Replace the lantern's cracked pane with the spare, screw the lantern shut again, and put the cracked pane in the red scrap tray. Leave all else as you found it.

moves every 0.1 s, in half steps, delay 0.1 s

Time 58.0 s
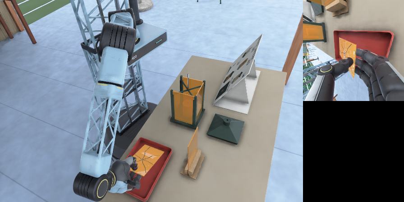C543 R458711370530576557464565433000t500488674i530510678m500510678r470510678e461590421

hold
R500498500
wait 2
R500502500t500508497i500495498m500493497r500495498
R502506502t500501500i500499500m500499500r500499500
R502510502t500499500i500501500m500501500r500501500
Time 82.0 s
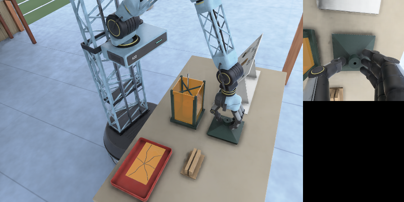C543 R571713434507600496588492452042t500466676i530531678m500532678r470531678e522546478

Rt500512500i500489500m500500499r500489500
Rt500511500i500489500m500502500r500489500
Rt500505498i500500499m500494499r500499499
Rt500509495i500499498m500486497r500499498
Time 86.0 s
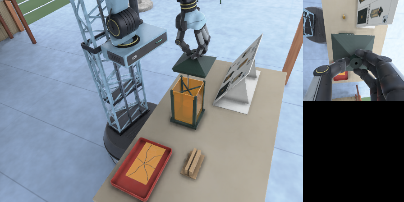C543 R529628459512599493587486453030t500478675i530513675m500532680r470511675e454500534

R476556513502500500500t500514496m500476493
R491546505
R498534502
R500526500
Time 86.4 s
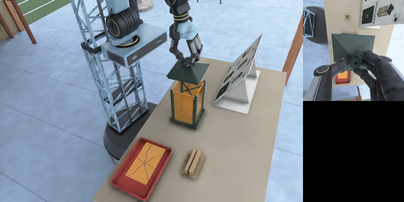C543 R525639461512599494587487453030t500478676i530513675m500531680r470511675e454500533

Rt500515494i500498500m500475492r500499500
R498502502
hold
hold
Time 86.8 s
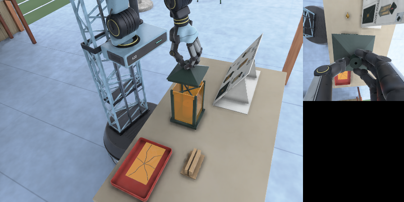C543 R525642461511599494587487452030t500478676i530511675m500531680r470510675e456500531

R502504498500500502500
R502512498502500504500
R502518500
R500520500
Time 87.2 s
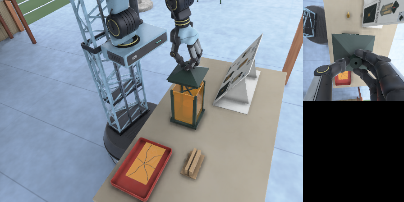C543 R525644461510599495587489452030t500478676i530511675m500531680r470510675e458500530

R498524502
R500528500
R500534500
R498536502
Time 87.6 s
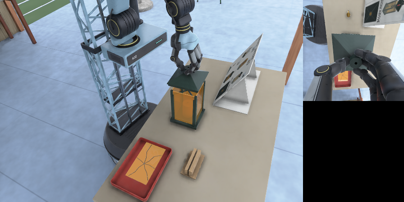C543 R525650461510599495587489452030t500478676i530511675m500531680r470510675e461501527

R498534502
R500526500
R500520500
R500516500
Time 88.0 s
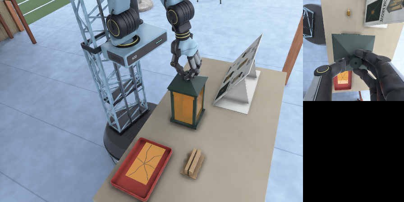C543 R525657461509599495587489452030t500478676i530511675m500531680r470510675e466502522

R500514500
R500512500
R500508500
hold
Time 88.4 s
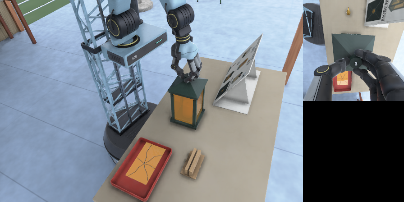C543 R525661461509599495587489452030t500478676i530511675m500531680r470510675e469503520

hold
R498502502t500507498m500487497
Rt500499500m500499500
Ri500501500m500501500r500501500
Rt500499500
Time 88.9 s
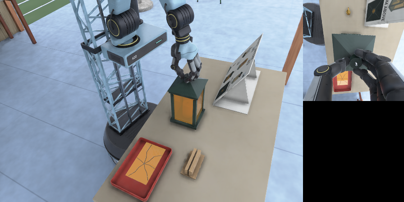C543 R525661461510599494587489452032t500477676i530511675m500533680r470510675e469503520

Rt500499500i500502500r500502500
R500500500t500498500i500502500m500500499r500502500
Rt500494500i500506501m500503500r500506501
Rt500492500i500515502m500506499r500515502
Rt500489500i500518502m500508498r500519502
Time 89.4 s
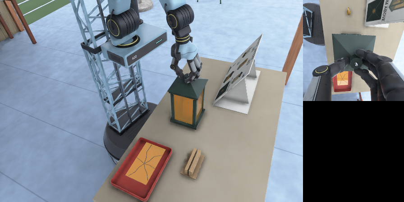C543 R525661461510599495587489452039t500474676i530515676m500536680r470515675e469503520

Rt500489500i500517502m500507499r500518502
Ri500511501m500503499
Rm500499500r500506501
Ri500503500
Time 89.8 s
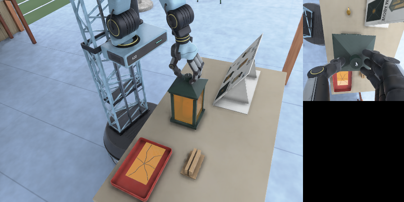C543 R525661461510599495587489452056t500463676i530534678m500542678r470534678e469503520

Rm500497500r500502500
Rm500497500r500501500
Rm500497500
Rm500497500
Rm500497500
hold
R500490500
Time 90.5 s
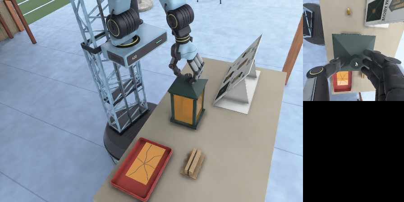C543 R525661461510599495587489452052t500461676i530536678m500537678r470536678e469503520

R500470500
R502452504500502500500
R505440511
R515444528502502502500
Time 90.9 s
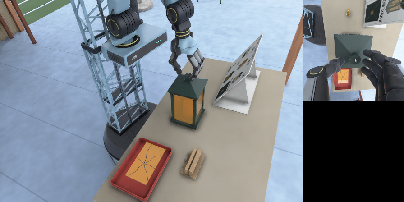C543 R525654462510599494587489452052t500461676i530536678m500536678r470536678e465502523

R526458553
R536484576502502504500
R542512589502504504500
R544536591504504502500
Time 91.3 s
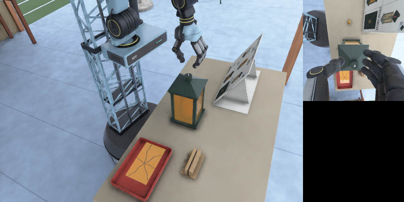C543 R531647475508600495586491450052t500461676i530536678m500536678r470536678e459500531

R543554587504504502500
R537566581504504502500
R534578572504504502500
R529588564504504502500
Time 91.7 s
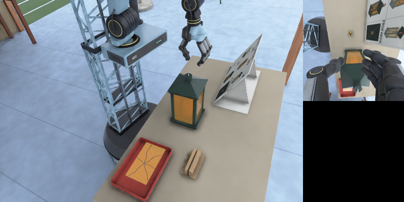C543 R539659493505600496585494447052t500461676i530536678m500536678r470536678e467501529

R524594555
R521600547502502502500
R516604538502504502500
R513606528504504500500
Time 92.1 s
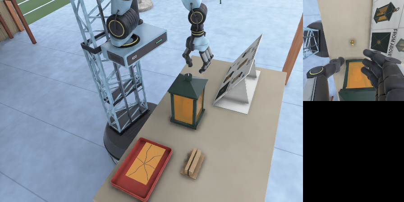C543 R544680505502600498584497445052t500461676i530536678m500536678r470536678e488507523

R508604519504504500500
R505594511502504500500
R503580506502502500500
R500558504500502500500
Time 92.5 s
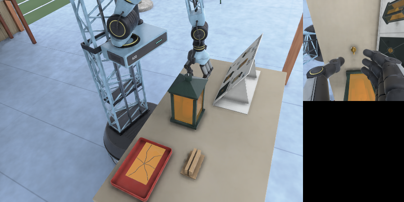C543 R546701509500600500582500443052t500461676i530536678m500536678r470536678e512520518

R498538500500502500500
R500522500
hold
hold
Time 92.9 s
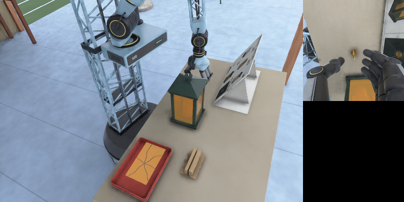C543 R546709509500600500581500442052t500461676i530536678m500536678r470536678e522527515

hold
hold
R500516500t500504500i500497500m500496500r500497500
R500534500t500505500i500495500m500495500r500496500
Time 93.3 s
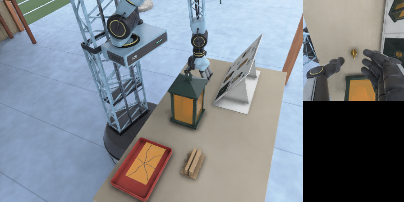C543 R546709509500600500581500442051t500461676i530536678m500536678r470536678e522527515

R500550500t500505500m500495500r500496500
R500558500t500505500i500495500m500495500r500496500
R498554502t500502500i500499500m500499500r500499500
R500542500t500508498i500497499m500496499r500496499
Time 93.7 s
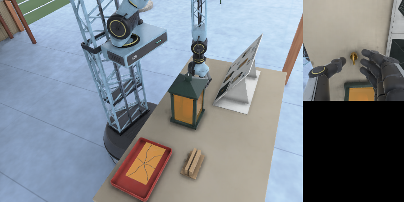C543 R546720509499600500581501442040t500467676i530530678m500530678r470531678e531535513

R500526500t500502500i500499500m500499500r500498500
R498516500t500505499i500498500m500497500
R498508500t500509498i500495500m500495499r500496500
Rt500499500i500500501m500501500r500500501
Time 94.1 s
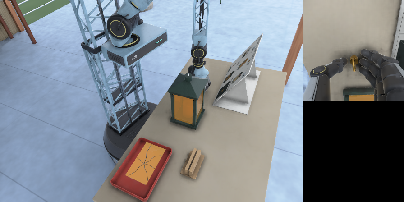C543 R546726509500600500581500442033t500471675i530528678m500528678r470529678e536541512

R500500500t500496501m500502500
hold
Rt500500501i500498500m500499501r500498500
Rt500505501i500494500m500495501r500494500
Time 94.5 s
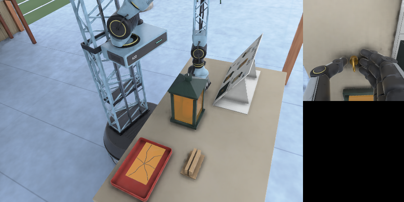C543 R546726509500600500581500442035t500470676i530528678m500528678r470528678e537542512

Rt500509500i500491500m500491500r500491500
Rt500505500i500494500m500494500r500494500
Rt500506500i500494500m500494500r500494500
Rt500503499i500499499m500498499r500499499
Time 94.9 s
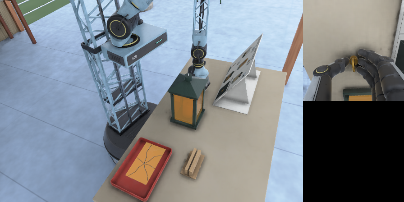C543 R546726509500600500581500442023t500476676i530520678m500523679r470521678e537542512

Rt500507497i500497498m500495498r500497498
Rt500512495i500496498m500493497r500496498
Rt500512495i500495498m500491497r500495498
Rm500490497r500496499
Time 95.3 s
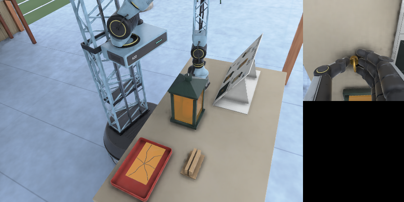C543 R546726509500600500581500442021t500479675i530516677m500524678r470517677e537542512

Rt500509497m500488497
hold
Ri500499500m500487496r500499500
R500498500t500509497
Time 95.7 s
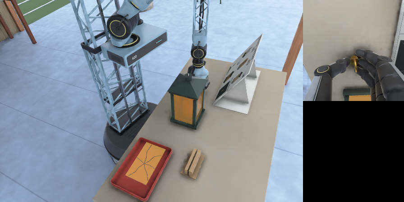C543 R546726509500600500581500442020t500481674i530514676m500524679r470514676e537541512

R500488500
R500474500
R500460500
R500450500
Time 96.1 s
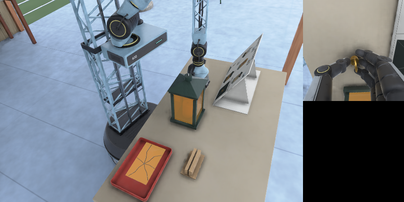C543 R546722509500600500581500442020t500481675i530513676m500524679r470513676e535539512

R500450500
R500458500
R500472500
R500482500
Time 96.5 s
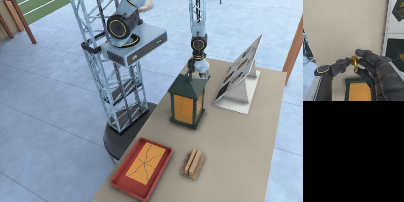C543 R546713509500600500581500442020t500481675i530513676m500524679r470513676e526530515

hold
hold
R500500500
hold
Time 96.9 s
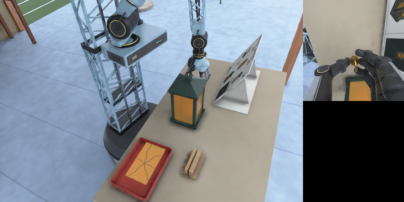C543 R546711509500600500581500442020t500481675i530513676m500524679r470513676e524529515

R500496500
R500480498500506500500
R498460498500512500500i500499500m500486495
R496432496498522498500
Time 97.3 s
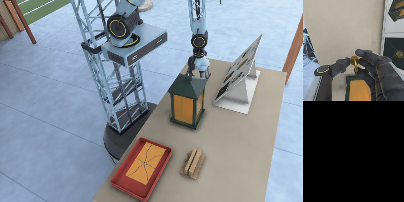C543 R546708509500600500580500440020t500481675i530513676m500524679r470513676e522527515

R497412492498528498500
R495400487498532500500
R490398479498534500500
R489396473498536500500
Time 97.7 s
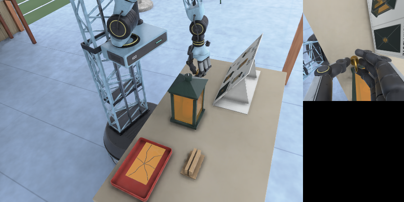C543 R545689507501600499565498424020t500481675i530512676m500524679r470513676e505515522

R484396466498536500500
R481398456498536500500
R478402447498536500500
R475408437498536502500
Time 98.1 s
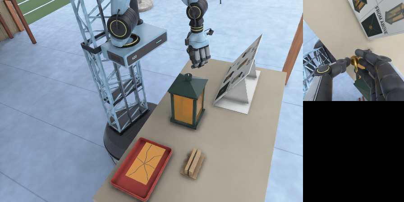C543 R541667499502600497543496410020t500481675i530512676m500524679r470513676e482505530

R472416430498536502500
R468426422496536502500t500508498m500485495r500499500
R465436416496536502500
R464450409498536502500
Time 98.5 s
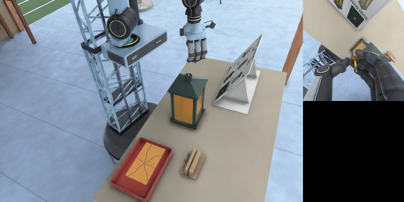C543 R535650483502600495517495402020t500480675i530512676m500524679r470513676e465501532

R464466407498534502500
R467490420496528502500
R473510439496524502500
R484522462498516502500
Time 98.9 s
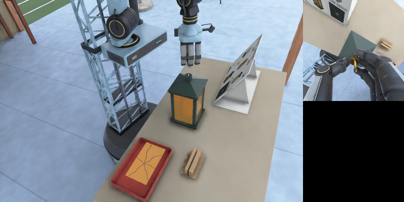C543 R528644466500600494494494400020t500480675i530512676m500524679r470512676e462501531

R494526481498510502500
R497524494
R498520500
R500512500
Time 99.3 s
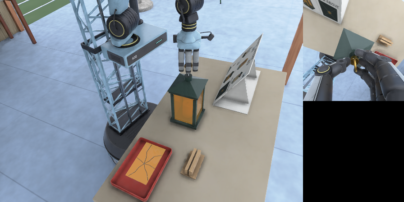C543 R526649462499600493487493401020t500480675i530512676m500524679r470512676e468502528

hold
hold
hold
hold
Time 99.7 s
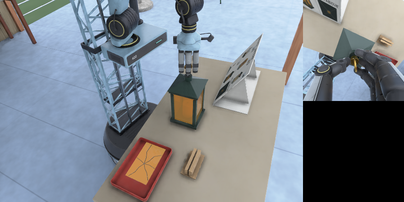C543 R527650462499600493487493401020t500480675i530512676m500524679r470512676e469502527

Rt500509497i500499500m500484495r500499500
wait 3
R500502500500492500500
R500504498500482500500
R498504498500468500500
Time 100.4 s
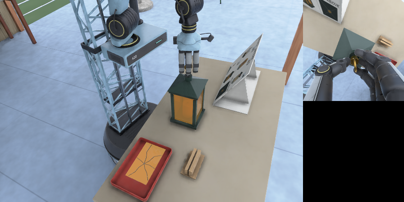C543 R527651462499600493492493401020t500480675i530511675m500524679r470511676e469502527

R498504500500454500500
R498502502500442500500
R496502500500432500500
R496502498502428498500
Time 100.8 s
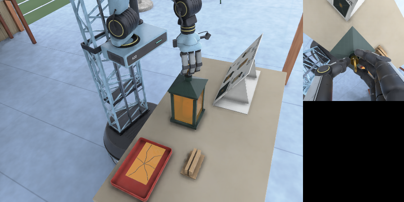C543 R526652462502600493528492404020t500480675i530511675m500524679r470511676e468502526

R496502498502430498500
R498502498500430500500
R498500500500430500500
R498500498500430500500
